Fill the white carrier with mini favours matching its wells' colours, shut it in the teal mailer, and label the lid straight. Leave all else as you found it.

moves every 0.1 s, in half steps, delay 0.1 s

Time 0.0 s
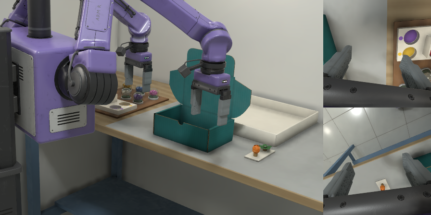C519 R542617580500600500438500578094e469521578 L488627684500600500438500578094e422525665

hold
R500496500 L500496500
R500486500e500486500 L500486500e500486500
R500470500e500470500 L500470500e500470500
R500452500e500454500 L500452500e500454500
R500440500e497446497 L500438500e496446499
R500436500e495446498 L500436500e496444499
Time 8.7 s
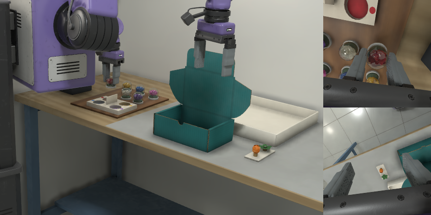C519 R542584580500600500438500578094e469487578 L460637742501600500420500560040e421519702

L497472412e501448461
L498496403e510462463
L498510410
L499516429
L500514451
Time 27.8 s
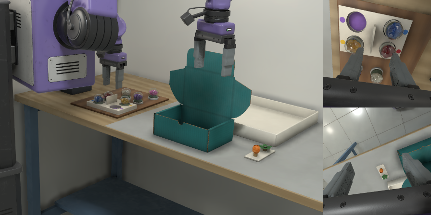C519 R542584580500600500438500578094e469487578 L469636717500600500420500560052e431513690

L591500530
L565500522
L536498513
hold
hold
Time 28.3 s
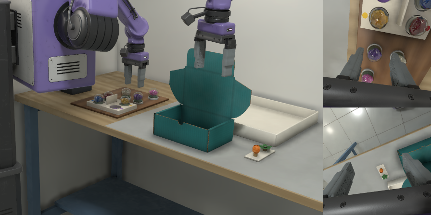C519 R542584580500600500438500578094e469487578 L485636723500600500420500560052e437520691

L500500500
hold
hold
L504510505
L508520512
L513536519
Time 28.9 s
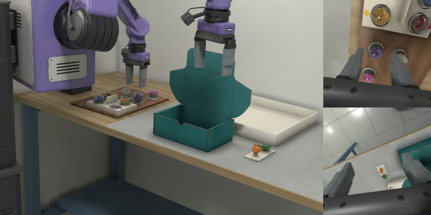C519 R542584580500600500438500578094e469487578 L486637723500600500420500560052e437521691

L516548522
L512554517
L508554510
L503546503
L500536500502500499500
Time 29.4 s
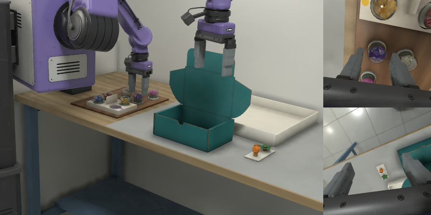C519 R542584580500600500438500578094e469487578 L488647727500600500420500560052e440531694

L500520500
hold
L500502500
L500500500500500500496
hold
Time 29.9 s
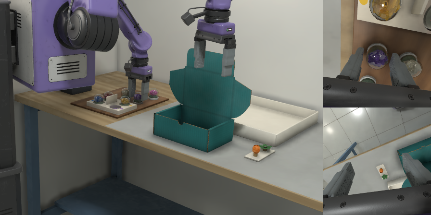C519 R542584580500600500438500578094e469487578 L488650727500600500420500560052e441533694

L500500500500500500496
L500500500500500500496
hold
L500500500500500500496
hold
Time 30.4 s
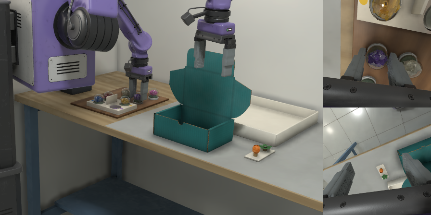C519 R542584580500600500438500578094e469487578 L488650727500600500420500560040e441533694

L500500500500500500496
hold
L500500500500500500496
L500500500500500500505
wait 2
L500488500
L500474500
L499450498
L496432495
L488424483
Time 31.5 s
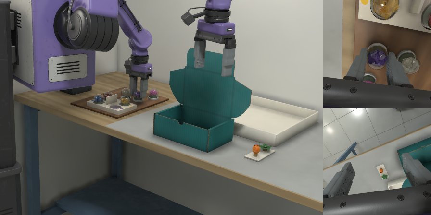C519 R542584580500600500438500578094e469487578 L488645727500600501420500560039e440528693

L476430466
L459450442e472428474
L449470425e472432469
L440488411
L436500406
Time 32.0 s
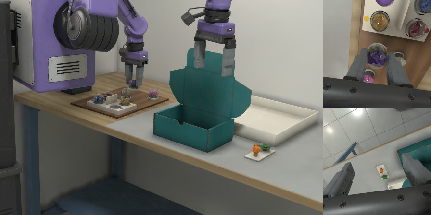C519 R542584580500600500438500578094e469487578 L481634717500600501420500560039e434513687

L438508412
L443514420
L458516440
L471514459
L486508479
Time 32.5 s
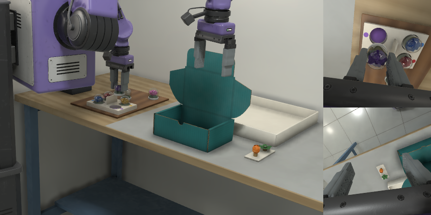C519 R542584580500600500438500578094e469487578 L470636700500600501420500560039e434507680

hold
hold
hold
L498506501
L498516501
L498534501
